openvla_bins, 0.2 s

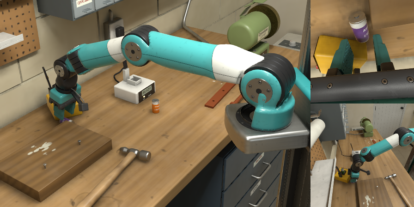R -307 27 1567, -18 76 62, -60 42 -69, 36. Camera 853, -2 -87 -50

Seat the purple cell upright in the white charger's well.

126 136 133 128 128 128 98
